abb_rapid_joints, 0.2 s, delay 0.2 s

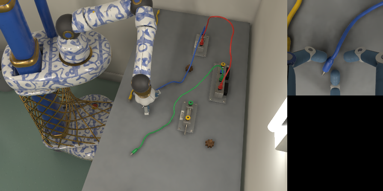R joints 2 67 -68 111 -101 -80 112, 371 -268 6, 16 27 -95, 78 -62 -4, 34, tips 0 -24 133, 22 12 133, -22 13 132. Torso joints 526. Base. Camera 244 -1046 1174, 8 57 -82, 99 -14 0
MoveAbsJ [2.2,66.7,-68.0,111.3,-101.2,-79.9,112.2], vmax, fine, tool0;
g_MoveTo 33.8;
Set_thumb [0.0,-24.4,132.8];
Set_index [21.6,12.4,133.0];
Set_middle [-21.9,12.9,131.6];
Set_torso [525.8];
Set_base [0.0,0.0,0.0];

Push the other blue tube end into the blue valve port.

MoveAbsJ [2.2,66.8,-67.7,112.1,-100.3,-79.7,114.3], vmax, fine, tool0;
g_MoveTo 22.5;
Set_thumb [0.0,-19.4,132.9];
Set_index [14.7,8.3,133.1];
Set_middle [-17.7,10.2,133.1];
Set_base [-0.1,0.0,0.0];
